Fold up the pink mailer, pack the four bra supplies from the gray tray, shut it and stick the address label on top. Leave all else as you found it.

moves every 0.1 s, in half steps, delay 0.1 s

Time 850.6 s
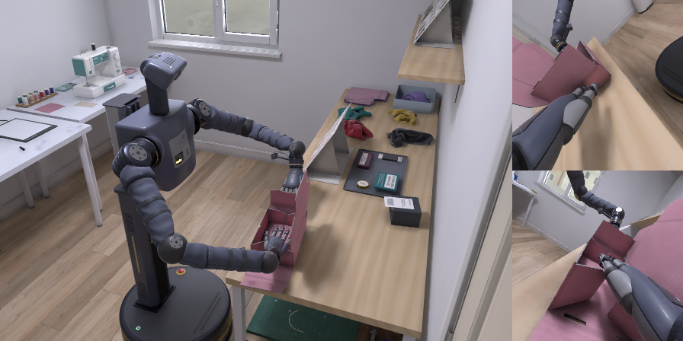C529 R518766567502588547529455584028t552605574i527644597m505653602r483644597l460623585e442710506 L541757647514599497526499597029t555396574i526356597m504348604r483355597l460377586e487706724

Rt504498501 L516462553m500496493
Rt504498501 L512444533m500498497
L508458515m500500499
L504486504m500501500
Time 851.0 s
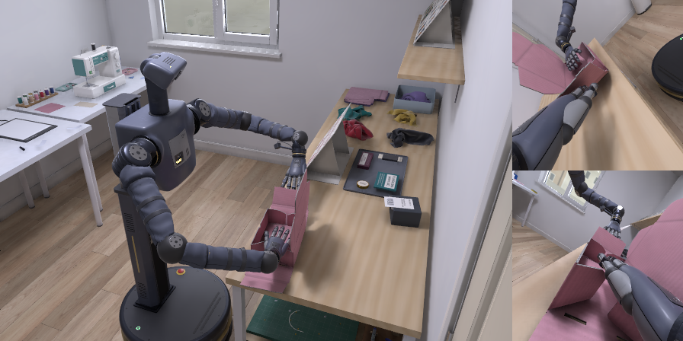C529 R518766567502588547529455584029t555604574i527644597m505653602r483644597l460623585e442710506 L545749659514599497526500597030t555396574i526356597m504346601r483355598l460377586e485700729

Rt504498501 Lm500500499
Lm500500499
Rt504497501 Lm500496495
Rt503498501 Lt510505501i500501501
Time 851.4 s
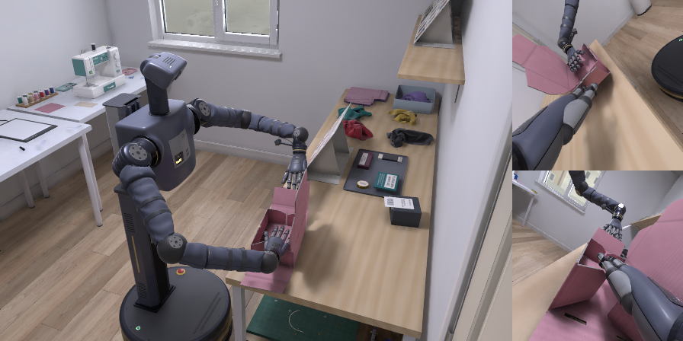C529 R518766567502588547529455584029t556604574i527644597m505653602r483644597l460623585e442710506 L545747660514599497526500597028t555396574i526356597m504350607r483355598l460377586e485699730

Lt528529514i498505505m500501499r500501501
Rt504498501 Lt526563530i496510508m500510503r502505504l502499499
Lt498593539i495511508m500518504r503507504l506498499
Rt503498501 Lt452603526i497509505m500521502r504512505l508498498
